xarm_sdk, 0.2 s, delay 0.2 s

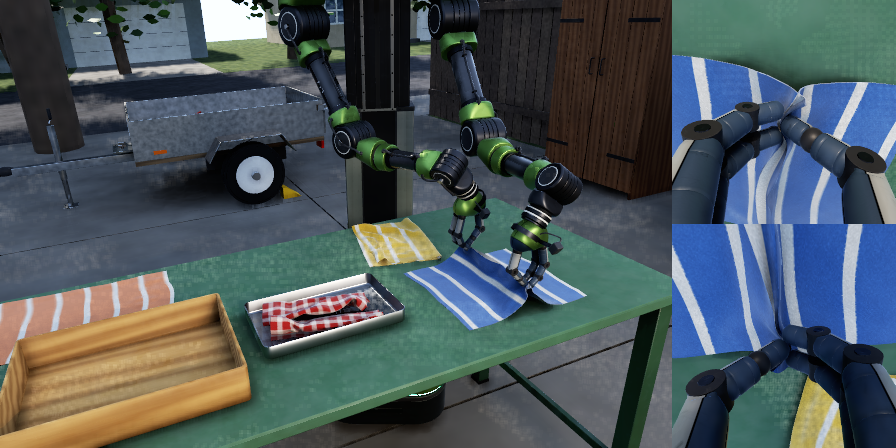R 436 228 72, 1 -2 -100, 43 -90 2, 0, tips 0 -4 142, 12 7 145, -12 8 145. L 646 326 73, -1 2 -100, 44 -90 -3, 0, tips 0 6 142, 12 -9 144, -12 -7 144. Base. Camera 1707 -30 673, -92 -7 -39, -6 100 -5
right.set_servo_cartesian([436.3, 227.8, 72.5, 178.8, 0.0, 25.7])
right.set_gripper_position(0)
right.move_thumb(0.0, -4.5, 142.4)
right.move_index(11.5, 7.4, 144.9)
right.move_middle(-11.5, 8.0, 145.0)
left.set_servo_cartesian([645.6, 325.5, 72.5, -178.4, 0.1, 26.1])
left.set_gripper_position(0)
left.move_thumb(0.0, 6.3, 141.9)
left.move_index(11.5, -8.6, 144.5)
left.move_middle(-11.5, -7.3, 144.5)
base.move(0.0, 0.0, 0.0)

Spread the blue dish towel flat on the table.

right.set_servo_cartesian([435.7, 227.6, 73.7, 178.8, 0.0, 25.6])
right.move_thumb(0.0, 4.6, 138.5)
right.move_index(11.5, -0.6, 141.9)
right.move_middle(-11.5, 0.0, 142.0)
left.set_servo_cartesian([645.6, 325.5, 72.4, -178.4, 0.1, 26.0])
left.move_thumb(0.0, -0.4, 138.9)
left.move_index(11.5, -2.5, 142.0)
left.move_middle(-11.5, -2.3, 141.9)
base.move(0.0, -0.1, 0.0)
